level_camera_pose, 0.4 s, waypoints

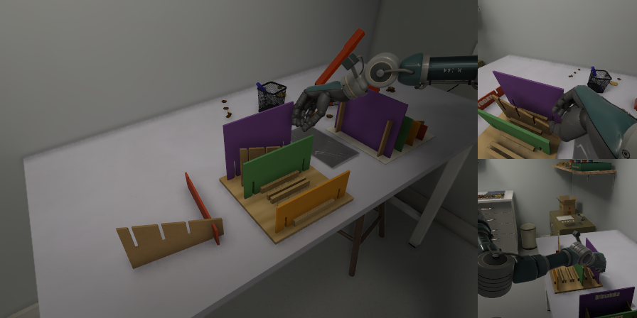R 148 411 677, -49 82 -29, -56 -4 83, 16, tips 15 31 124, 21 62 126, 4 62 125, -13 63 122, -28 65 109. Base. Camera 544, -2 61 79, 100 4 0
R537603419451582471444496583016t500500500i500500500m500500500r500500500l500500500 B500500500

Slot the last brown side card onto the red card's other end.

R537622420451582471444496583016t500501500r500499500l500499500
